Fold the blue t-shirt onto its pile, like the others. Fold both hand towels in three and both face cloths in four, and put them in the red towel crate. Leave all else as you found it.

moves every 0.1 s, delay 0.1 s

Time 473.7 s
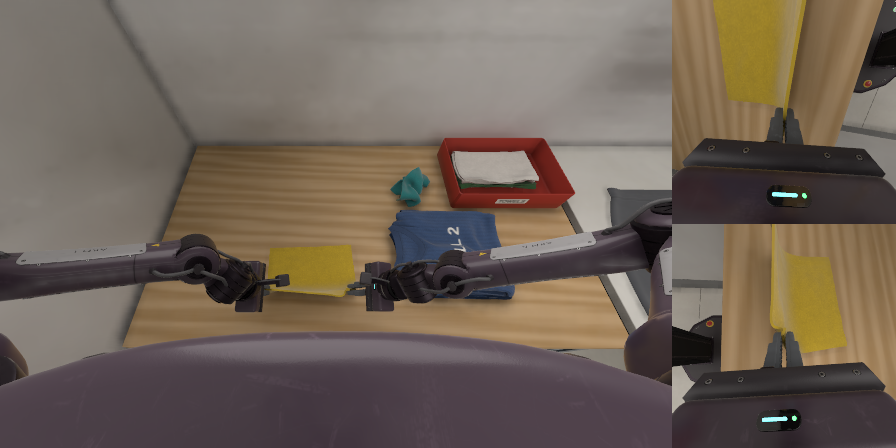C560 R510674302441579517500479598005e609570285 L454674302507598521500521402003e381571272 E500560

hold
hold
hold
hold
R501500507498500499500 L500500506497499500500
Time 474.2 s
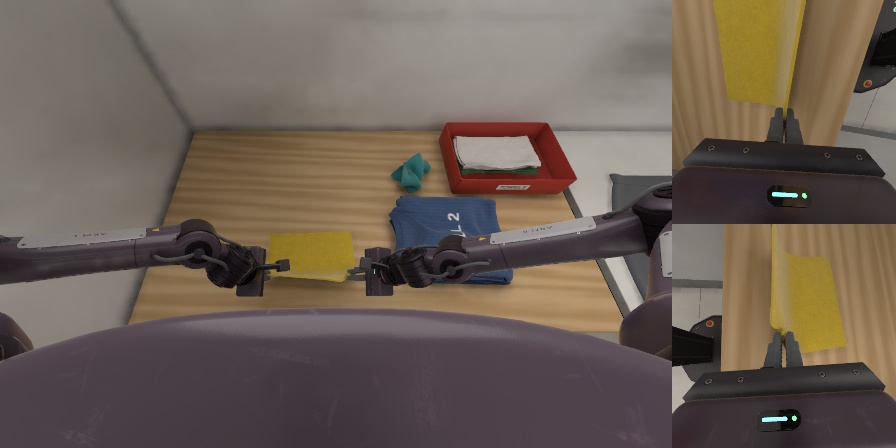C562 R510674303441579517500479598005e609570286 L454674302507598521500521402003e381571272 E500562

R500500516496500499500 L500500514495499501500
R499501521495500499500 L500501518494499501500
R499502522494499499500 L499502519494499501500
R499503520493499499500 L499503518494500501500
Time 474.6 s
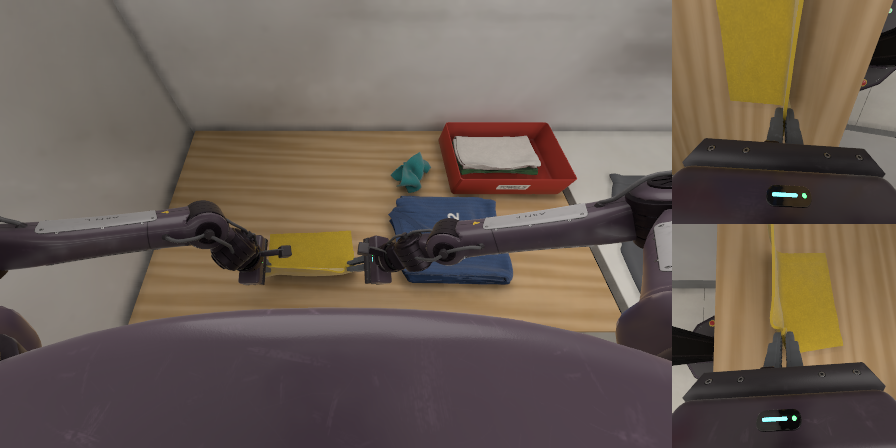C562 R510674310442581512500485599005e606569289 L453674309506599514501514401003e384571277 E500562

R499504520493500499500 L500504517494499501500
R499506520494499499500 L500505518493499500500
R499507521494499499500 L499507519493500500500
R500511520493499499500 L499511519494499501500
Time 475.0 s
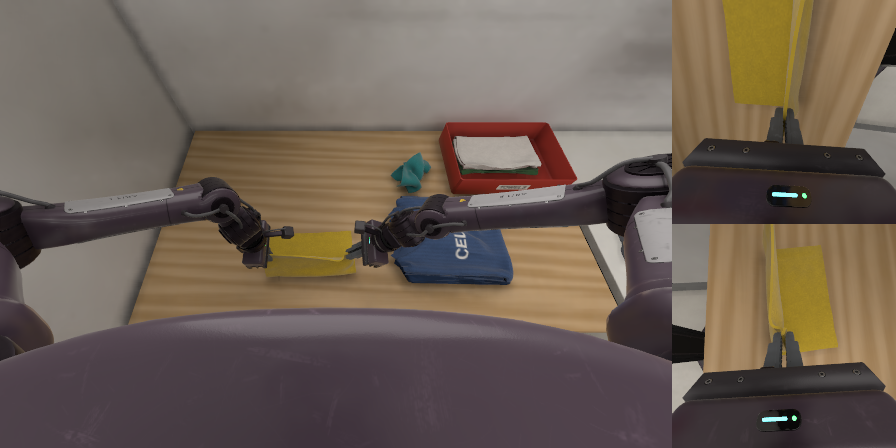C562 R509677319443582503498496600005e601568294 L453677318505600504502504400003e390573283 E500562

R500515520494499499500 L500515519494499501500
R499517519494500499500 L500517518493499501500
R499518519494500499500 L500518517493499500500
R499518518494499499500 L499518517494500500500
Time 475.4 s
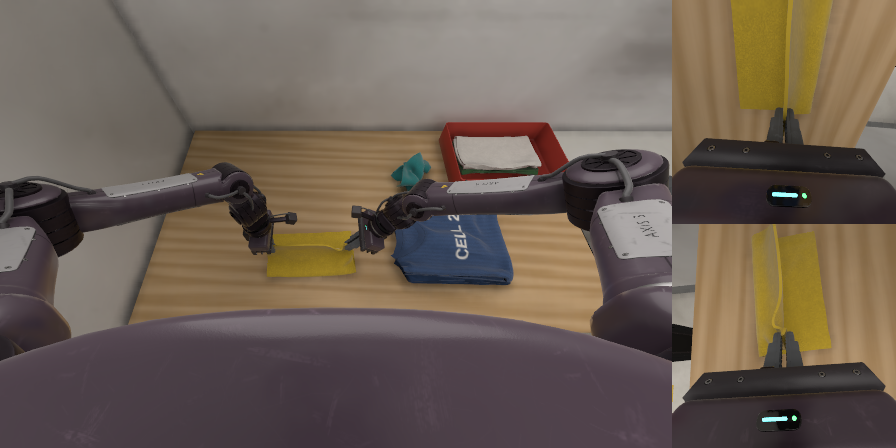C562 R509684328444583494498506600005e592572298 L453684326504600494503494400003e399576289 E500562

R500518518495499499500 L499518517495500501500
R500516517496499499500 L499516517496499501500
R500515516496499499500 L500515516496499500500
R499514516496499499500 L499515515496499500500
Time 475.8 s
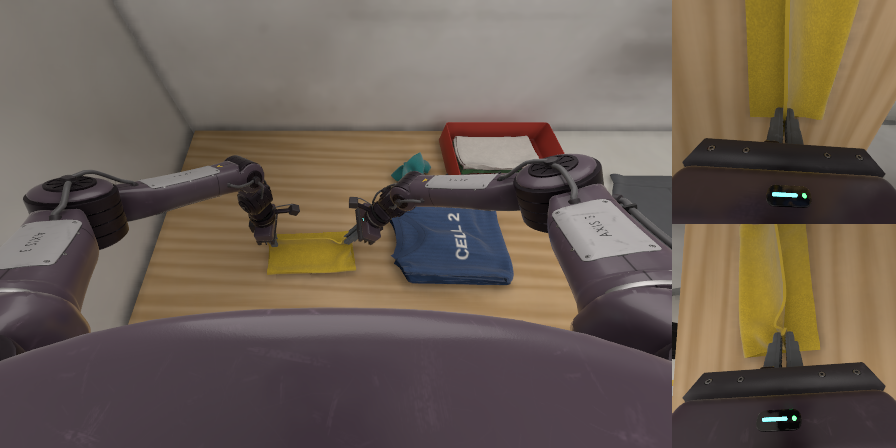C562 R508692337445582486496514599005e579578301 L453692334504599486504486401003e410581295 E500562

R500514515496500499500 L499515514496499500500
R500513514497500499500 L499513512497500500500
R500511512498499499500 L500511510498500500500
R500505506 L500506506
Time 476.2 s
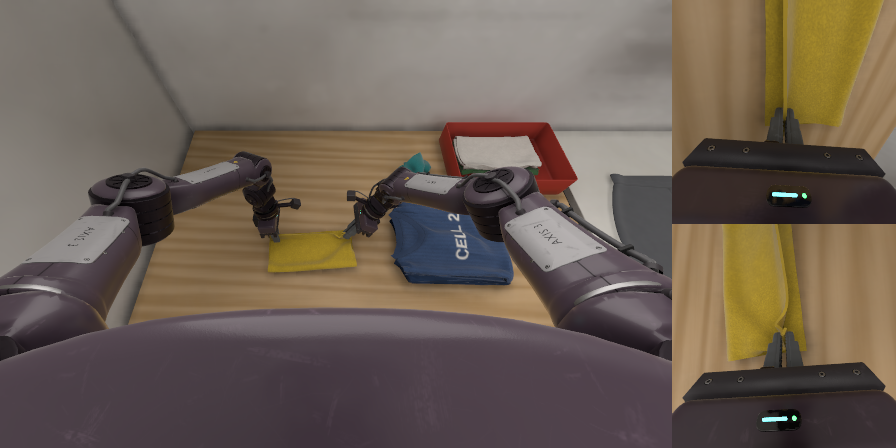C562 R508699344446582480495520598006e564584301 L452699340504598480504480402003e425585299 E500562

hold
hold
hold
hold
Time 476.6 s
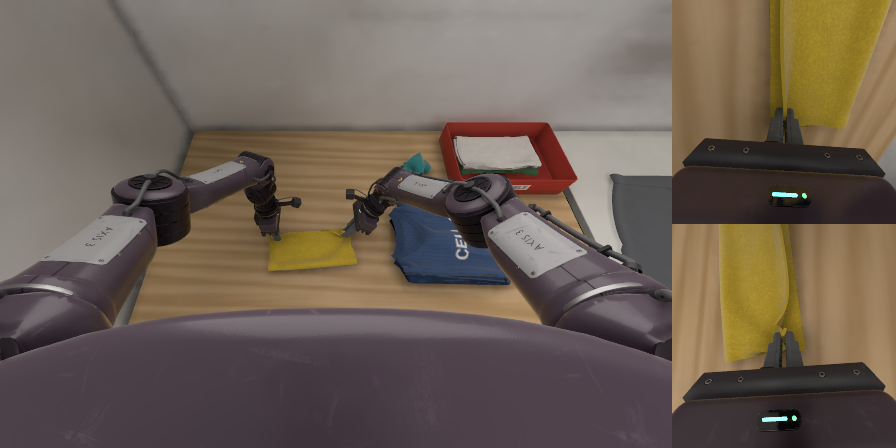C562 R508699345446582480495521598006e558587300 L452700342504598480505480402003e431586300 E500562

hold
L500498497
L500497496
hold
hold
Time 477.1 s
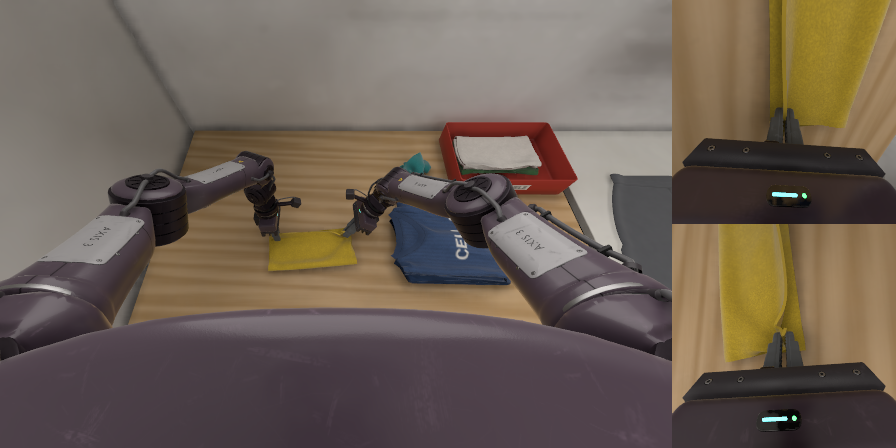C562 R508700345447582480495521598006e558587300 L452700342504598480505480402003e430586300 E500562

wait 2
R501498498500500500516 L501498498500500500517
L500497498
R501497498
R501497498 L500497498
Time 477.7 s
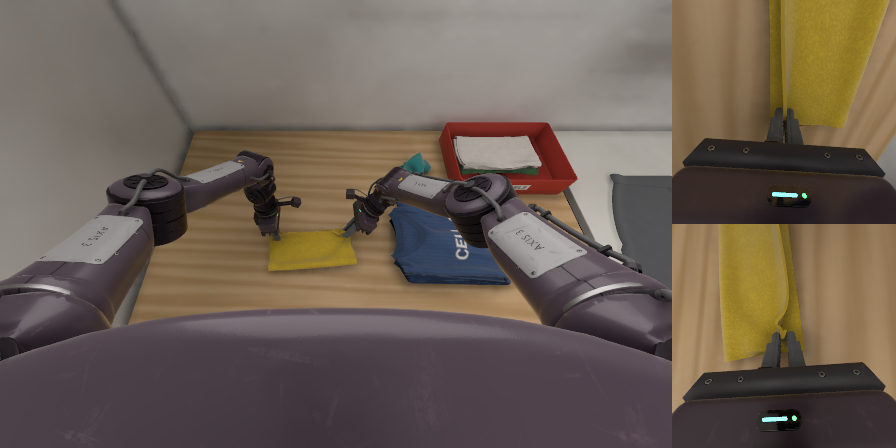C562 R508699345447582480495521598016e558587300 L452700342504598480505480402003e430586300 E500562

R501497498 L501496498
R501497498
hold
hold
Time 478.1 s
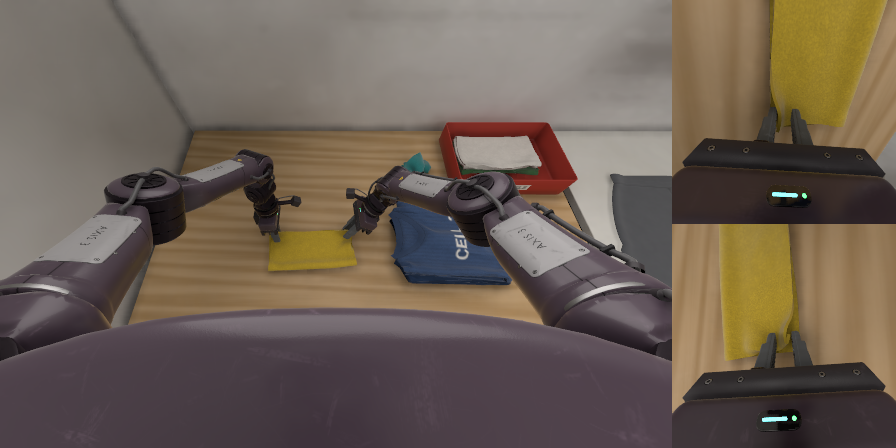C562 R508699345447582480495521598022e558587300 L452699342504598480505480402020e430585300 E500562

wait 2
R501498497
R501497497
L500498497
hold
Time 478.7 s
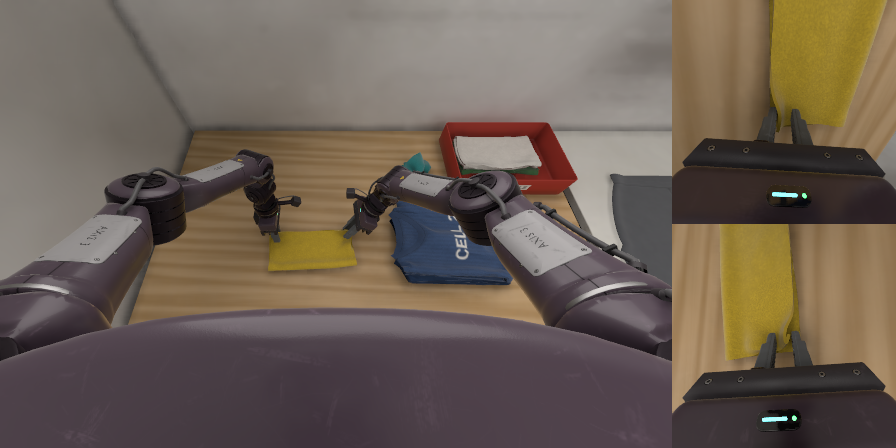C562 R508698345447582480495521598022e559586300 L452699342505598480505480402020e430585300 E500562

hold
hold
R507496502503500500500 L499498508504500500500
R514494507507500501500 L499497517509500500500
R518490507508500501500 L500494517509501501500
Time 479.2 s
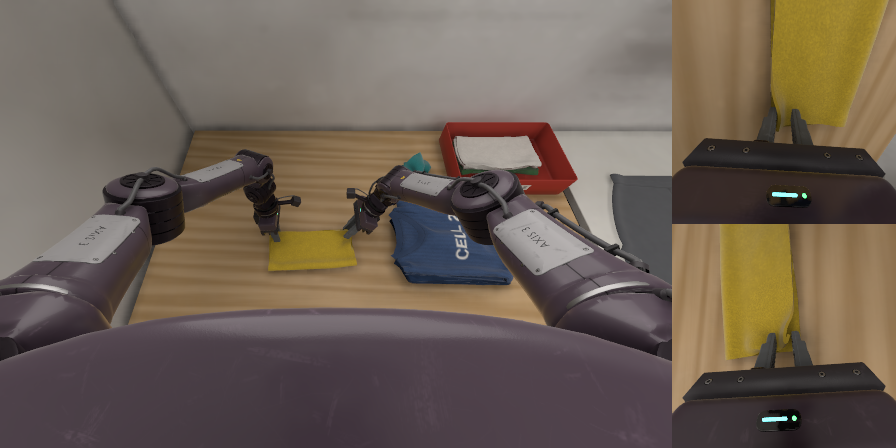C562 R509698346447582481495519598022e561585301 L452699344505598482505482402020e429585300 E500562

R517485504507500500500 L502491513508502501500
R517480503506500500500 L503486510508502500500
R518477502506500501500 L503483508507503500500e487488502
R517475501505501500500 L503484505505505499500
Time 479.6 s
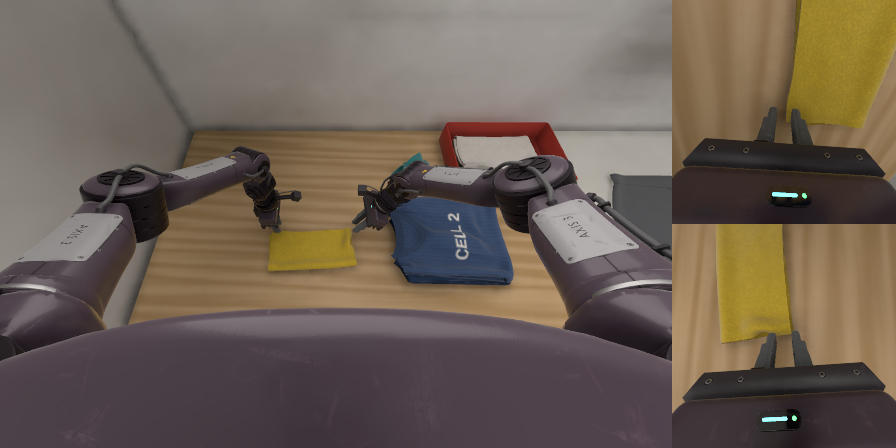C562 R517692349446584491495508600022e574578302 L452695350504600495502495400020e422582299 E500562

R518475499505501500500 L504486500504507499500
R518476497505501499500 L504487498503508498500
R518476496504501499500 L505487498502508498500
R518476495504501499500 L506487497501508498500
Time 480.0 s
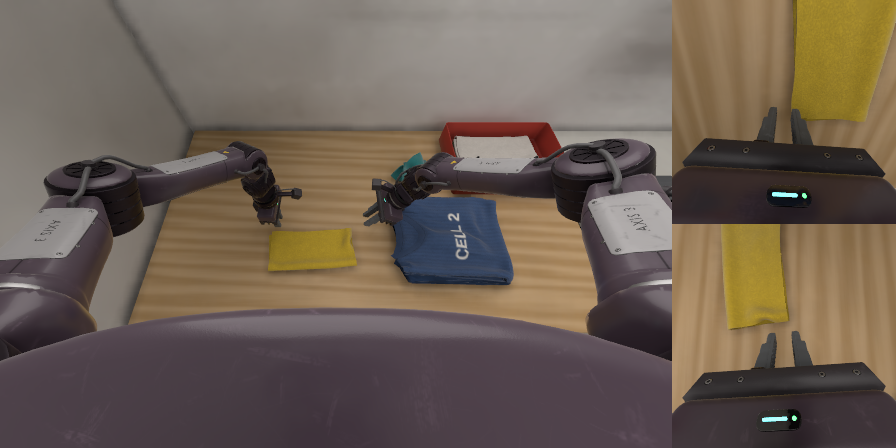C562 R525682349447585499497500600022e589569300 L454689352505600501493501400020e416578300 E500562

R518477494504501499500 L505489496501509498500
R517478493504501499500 L506489495502509498500
R516478492504501499500 L506490494502508498500
R515479490504501499500 L506492493501508498500
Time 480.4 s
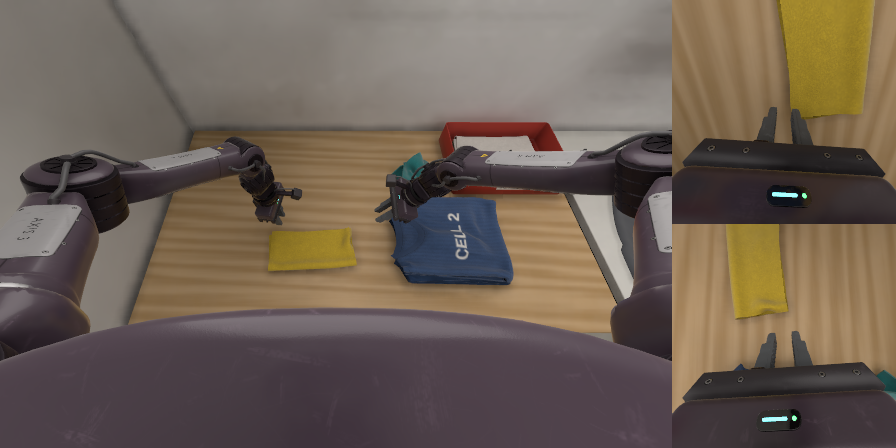C562 R533672347448585505498493600022e601561295 L457684351508600502479504402020e412575299 E500562

R514480490503501499500 L506493492501507498500
R513482490503501499500 L506493492501507498500
R511484491503501499500 L506494492501506499500
R506490494
